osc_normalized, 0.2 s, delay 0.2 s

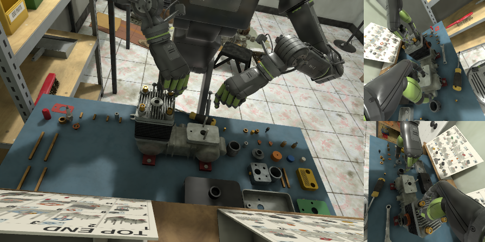R 393 -111 226, 0 -1 -100, 67 75 -1, 10, tips 15 29 124, 15 65 125, 7 43 69, -10 40 62, -22 40 57. L 370 73 182, -1 0 -100, -31 95 0, 39, tips 15 -10 124, 15 -84 125, 7 -43 74, -10 -40 66, -21 -39 60. Base. Camera 892 -154 662, -66 13 -74, -1 98 18

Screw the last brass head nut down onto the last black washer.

[0.001, -0.001, 0.002, -0.004, 0.003, 0.418, 0.79, 0.000, 0.000, 0.000, 0.000, 0.000, 0.000, 0.000, 0.005, 0.009, 0.001, 0.000, 0.008, 0.000, 0.000, 0.000, 0.000, 0.000, 0.000, 0.000, 0.000, 0.000, 0.18, 0.000, 0.000, 0.000, 0.000, 0.000, 0.000, 0.000, 0.000, 0.000, 0.000, 0.000, 0.000, 0.000, 0.000, 0.000, 0.000, 0.000, 0.000]
